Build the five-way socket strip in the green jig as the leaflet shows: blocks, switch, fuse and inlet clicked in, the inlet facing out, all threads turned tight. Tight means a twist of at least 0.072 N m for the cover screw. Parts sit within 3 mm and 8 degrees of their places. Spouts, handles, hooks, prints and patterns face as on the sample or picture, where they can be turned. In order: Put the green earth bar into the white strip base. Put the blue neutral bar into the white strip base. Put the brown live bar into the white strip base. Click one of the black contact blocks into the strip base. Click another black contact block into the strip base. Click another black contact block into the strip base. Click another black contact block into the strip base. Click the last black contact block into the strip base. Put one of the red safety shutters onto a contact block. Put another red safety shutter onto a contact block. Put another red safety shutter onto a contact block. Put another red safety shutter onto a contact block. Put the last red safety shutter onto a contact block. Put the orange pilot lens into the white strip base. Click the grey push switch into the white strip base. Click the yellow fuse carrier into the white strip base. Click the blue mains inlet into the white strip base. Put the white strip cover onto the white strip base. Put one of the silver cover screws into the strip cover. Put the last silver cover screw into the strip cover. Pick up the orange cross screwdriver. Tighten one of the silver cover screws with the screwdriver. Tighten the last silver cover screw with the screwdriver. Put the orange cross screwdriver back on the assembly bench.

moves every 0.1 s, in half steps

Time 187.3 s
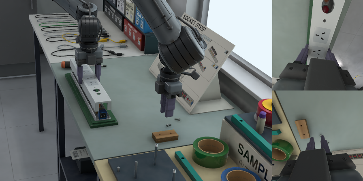C526 R537680576500600500455500589023e534593504 L464677626500600499406500466057e410594689

R531526534500456500500
R520530525500480500500 L497500500
R509518513501492499500
hold
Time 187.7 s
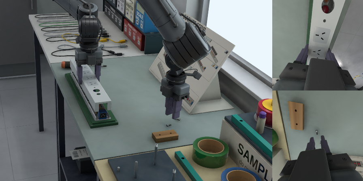C526 R541685582500600500437500577023e536593510 L464677626500600499406499466057e410594689

R500500497
L500500500
hold
L500500500501500499500
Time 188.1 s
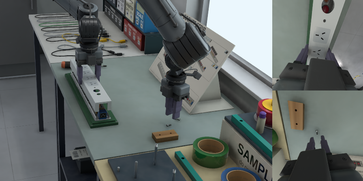C526 R541685581501600500437500577023e536593510 L464677626500600499406499466057e410594689

L500500500
L501502501
L500506500
L500508500
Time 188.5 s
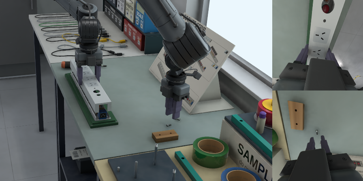C526 R541685581501600500437500577023e536593510 L464678626500600500406500466057e412594691

L500508500
L500508500
L501508501
L499510501
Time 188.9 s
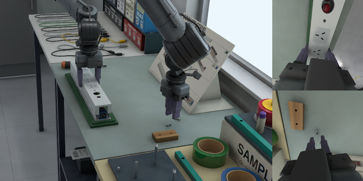C526 R541685581501600500437500577023e536593510 L464680626500600500406500466057e414594692

L500510500
L500508500
L500508500
L499508501
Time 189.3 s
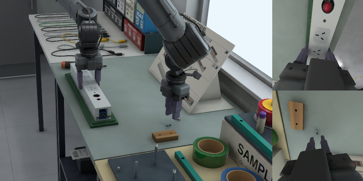C526 R541685581501600500437500577023e536593510 L464683626500600500406500466057e415594693

L500508500
L500508500
L501510499
L500510500
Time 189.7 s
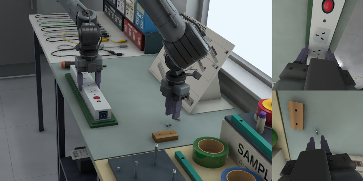C526 R541685581501600500437500577023e536593510 L464685626500600500406500466057e417595693

L500508500
hold
L500504500500500497500
hold
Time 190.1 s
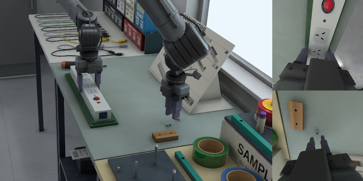C526 R541685582501600500437500577023e536593510 L464686626500600500406500466057e417595693

hold
L500502500
L500502500500500500513
hold
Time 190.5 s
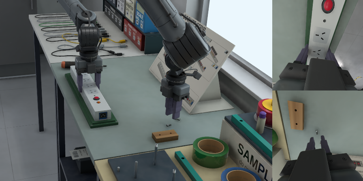C526 R541685582501600500437500577023e536593510 L464686626500600500406500466057e417595693

hold
hold
hold
L501498501
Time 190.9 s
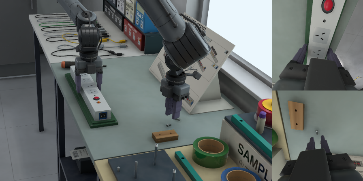C526 R541685581501600500437500577023e536593510 L464686626500600500406500466070e417595693

hold
hold
hold
R501518499500516503500
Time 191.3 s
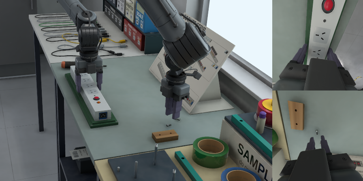C526 R542685581500600500438500578023e536593510 L464686626500600500406500466070e417595693

R501534499500530503500
R500538497500522500500
R501532499
R500522500
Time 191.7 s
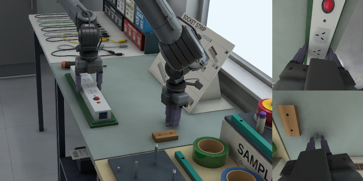C526 R542693581500600500449500586023e534595511 L464686626500600500406500466070e417595693

R500510500
R500504500
hold
hold
R500500500500500500476
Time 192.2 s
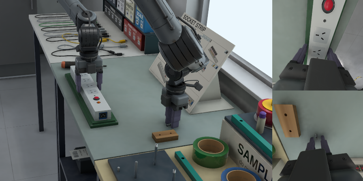C526 R542694581500600500448500586023e534595511 L464686626500600500406500466070e417595693

hold
R500500500
hold
hold
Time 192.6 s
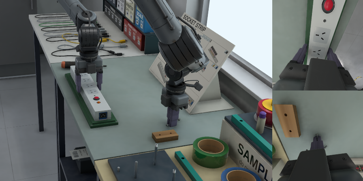C526 R542694581500600500448500586002e534595511 L464686626500600500406500466070e417595693

hold
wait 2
R491472502500508500500
R480446507500520500500
R472450511503540500500
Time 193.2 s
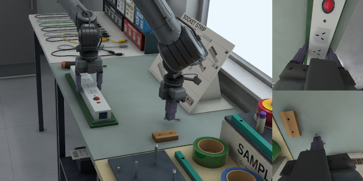C526 R539687582500600501458499591002e533595510 L464686626500600500406500466070e417595693

R467466514508560500500
R464476516523564501500
R468478521535562501500 L499494499
R469478519541560504500 L503466495499500499500
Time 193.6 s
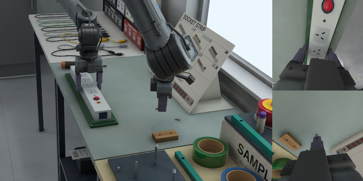C526 R532682586502599516499484599002e525597500 L464685626500600500406500466070e417594693

R469480522544558507500 L512436492496502496460
R470480524543556510500 L543430476484506479460e506476534
R470478521543554512500 L575438458468510461460e540460566
R472476522546554518500 L596448452460514450500e535464554
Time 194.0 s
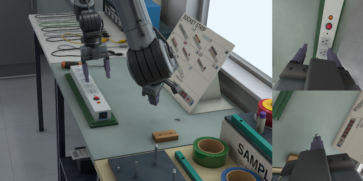C526 R524676591508588547547455576002e513595484 L476670620520597483405514471070e418590700

R469476522547552523500 L602454444458514444500
R468478518545546524500 L608458441458514438461
R471478518544542525500 L610462443461512438500
R474478515533532522500 L602480444473508454500
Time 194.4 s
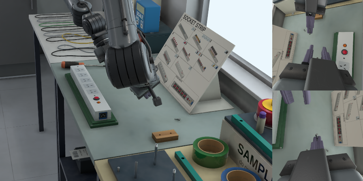C526 R517671595512570570577449538002e501594476 L499662607554572455416545471030e421589702

R472482511522518515500 L592504444486504475500
R483488507511508506500 L571520453
L542526468499500499476
L518520487500500500500
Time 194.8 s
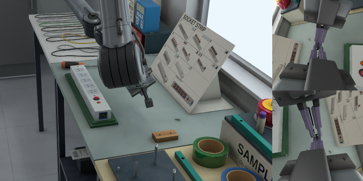C526 R515669596514566574581450530002e496593475 L512666599558566452419550470008e428598693

R499502501500500500500
hold
hold
R497496503
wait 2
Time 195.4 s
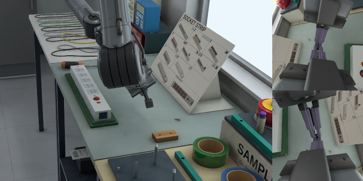C526 R515670596514566574581450530002e496593475 L512666599558566452419550470007e429598693

hold
R497498503501498501512
hold
hold
hold
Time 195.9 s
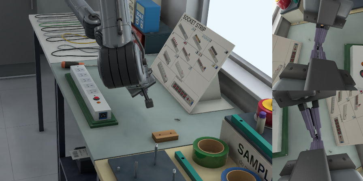C526 R514669596513566574581450530010e496593475 L512666599558566452419550470007e429598693

hold
R500500500500500500500
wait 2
R515494487498502504510 L471488512501500501500
R530490473494508511500 L441480523504498507500
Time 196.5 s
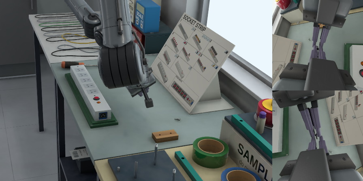C526 R516669595513567574582451530014e497593474 L510665600558566452418550471007e427597694

R532500479484524525500 L418496522518494529500
R528514489474538540500 L410516516534490550500e493502493
R526516493469546544500 L409524512539486559500
R524514494468548542500 L411524512542486559500
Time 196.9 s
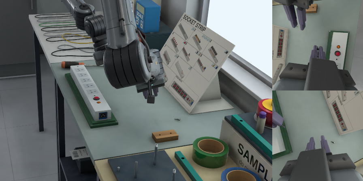C526 R522670592511581558597478512024e500594477 L490667603535589471408527472007e423596693

R520514493465552539500 L413524513543486558500
R520514493464554535500 L421524514541486552500
R520514493464556529500 L439528509528490534500
R519514494466556525500 L461528505513496515500
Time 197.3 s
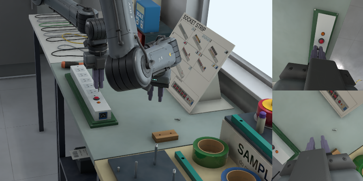C526 R527673590506595530597502474024e500604493 L473673605502600498406501467007e415604675

R516510499472544517500 L485518508507498505500
R511508498478534511500 L494508500
R509506495480530510500
R511504501483528507500e430526611
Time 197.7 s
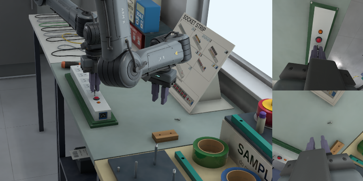C526 R530675589502599511584504446024e494612514 L471675605499600501406500466007e417604675

R513508502484538506500e409518597
R509516495483556507500e438506560
R517514495488568505500
R527510500496572501500
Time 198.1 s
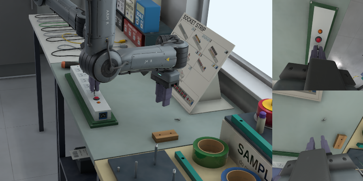C526 R533677589500600500557501418024e482614528 L471675606500600501406500466007e417605675

R527512503499572499500
R525514504500572500500
R527514503500568500500
R527514506501564499500
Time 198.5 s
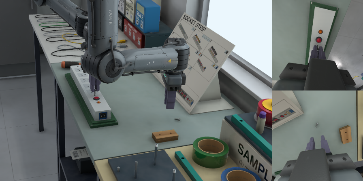C526 R539680590499600500506500400024e484614527 L471675606500600501406500466007e417605675

R524520503501548499500
R520528501500526500500
R511522501499510499500
hold
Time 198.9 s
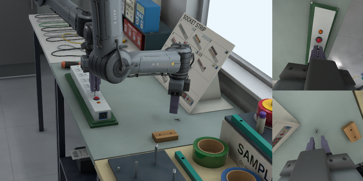C526 R544685591500600500481500402024e488614526 L471675606500600501406500466007e417605675

R500502500
hold
hold
hold
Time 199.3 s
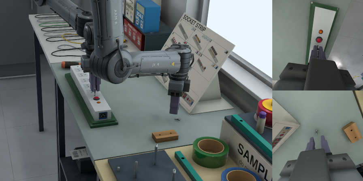C526 R544685591500600500481500402024e489614525 L471675606500600501406500466007e417605675

L499504501499500499500
L499506501
L500508500
L500508497
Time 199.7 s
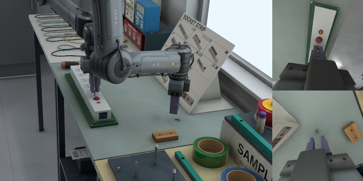C526 R544685591500600500481500402024e489614525 L471676606500600500406500466007e417604676

L500510500
L499514501
L499500501
hold
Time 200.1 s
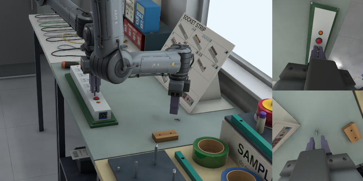C526 R544685591500600500481500402024e489614525 L471676606500600500406500466007e418605676

hold
hold
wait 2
L500500503500502500500
L498502504
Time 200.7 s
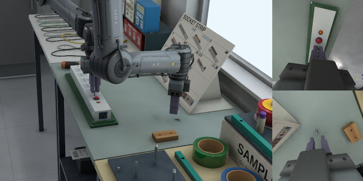C526 R544685591500600500481500402024e489614525 L471676606500600500406500467007e417605676

L497502503
hold
L497502500
hold
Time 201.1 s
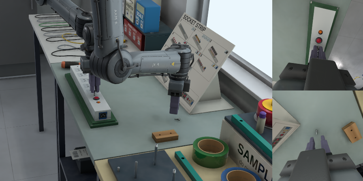C526 R544685591500600500481500402024e489614525 L471676606500600500406501467007e418604677

L499502499
hold
L501502499
hold
hold
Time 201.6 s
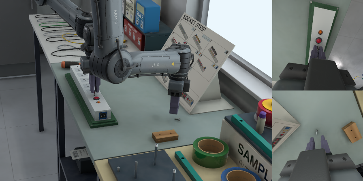C526 R544685591500600500481500402024e489614525 L471676606500600501406500467007e417605676

L501502501501500499500
hold
L500502503
hold
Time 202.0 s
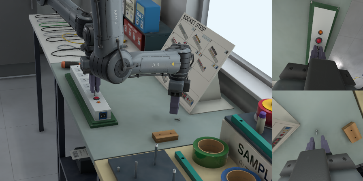C526 R544685591500600500481500402024e489614525 L471676606501600501406501467007e418605677

hold
hold
L499504501
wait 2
L499506501
L499508501
L499512501
L499516501
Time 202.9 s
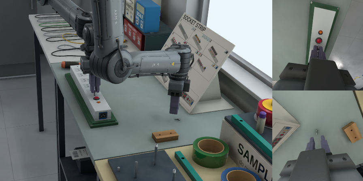C526 R544685591500600500481500402024e489614525 L471676606501600501406501467007e419605677

L500500500500500500500
L498498504
hold
L500500500
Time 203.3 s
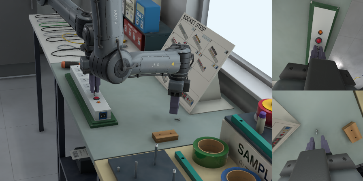C526 R544685591500600500481500402024e489614525 L471676606501600501406501467007e419605677

hold
hold
L498502504
L497502505500500503500
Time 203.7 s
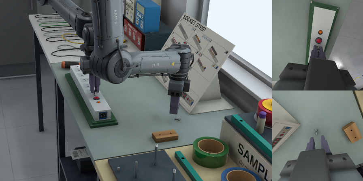C526 R544685591500600500481500402024e489614525 L471676606501600501406501467007e419604677

L497502503
hold
L500502497
hold
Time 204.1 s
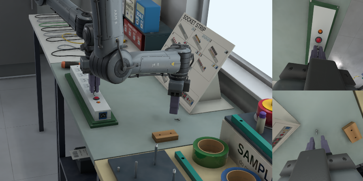C526 R544685591500600500481500402024e489614525 L471677606500600501406500467007e417604676

L502502496
hold
L503502497
hold
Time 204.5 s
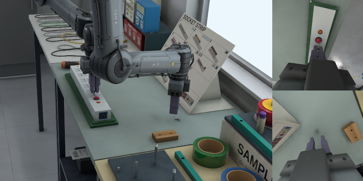C526 R544685591500600500481500402024e489614525 L471677606499600501406500467007e417605676

L503502500
hold
L501502501
L500502503
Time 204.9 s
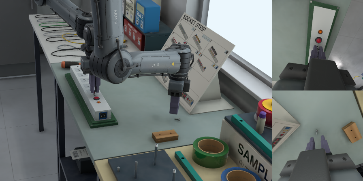C526 R544685591500600500481500402024e489614525 L471677606500600501406500467007e417605676

hold
hold
L499502501
L500502500
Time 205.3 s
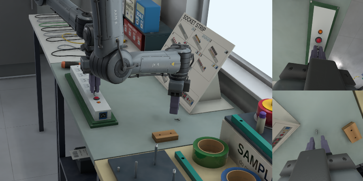C526 R544685591500600500481500402024e489614525 L471677606500600501406500467007e417604676

hold
hold
hold
L500504500
L500508500
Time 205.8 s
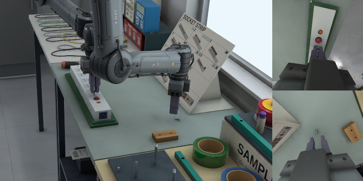C526 R544685591500600500481500402024e489614525 L471677606500600501406500467007e417605676

L500512500
L499514501
L499500501
L498498504
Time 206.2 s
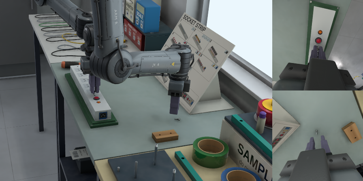C526 R544685591500600500481500402024e489614525 L471677606500600501406500467007e417605676

hold
hold
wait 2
L500502500
L499502501499498499500
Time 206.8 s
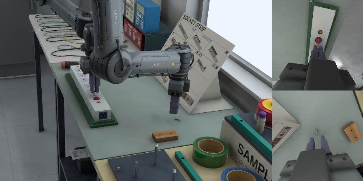C526 R544685591500600500481500402024e489614525 L471677606500600501406500467007e417605676

hold
L497502500
L499502496
hold
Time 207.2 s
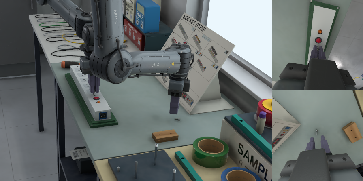C526 R544685591500600500481500402024e489614525 L471677606500600501406501466007e418604677

L502502496
L502500496
L503500497
L504502502
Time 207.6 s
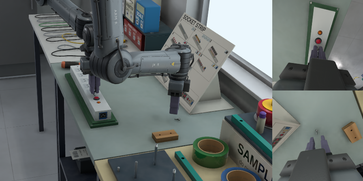C526 R544685591500600500481500402024e489614525 L471677605500600500406500466007e418605676

hold
L503500503
L501500504
L498500504
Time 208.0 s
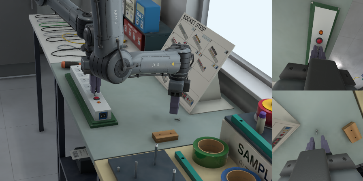C526 R544685591500600500481500402024e489614525 L472677606500600500406500466007e417605676

L497500503
L496500501
L499502499
L500502497
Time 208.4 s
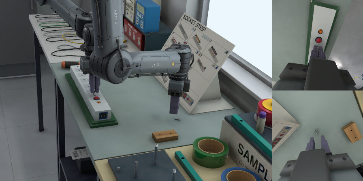C526 R544685591500600500481500402024e489614525 L471677606500600500406500466007e417604677

hold
hold
L501502499
hold
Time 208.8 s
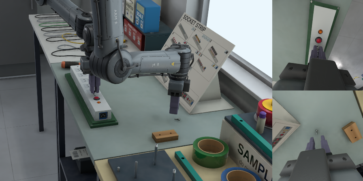C526 R544685591500600500481500402024e489614525 L471677606500600500406500466007e418604676

hold
L501506499
L501512499
L500516500
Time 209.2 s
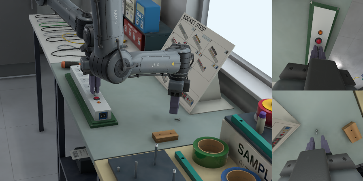C526 R544685591500600500481500402024e489614525 L471677605500600500406500466007e418605676

L500518503
hold
hold
hold
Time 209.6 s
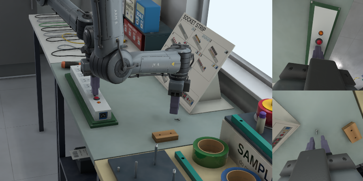C526 R544685591500600500481500402024e489614525 L472679606501600500406501466000e418605676

hold
L500500500500500500500
hold
hold
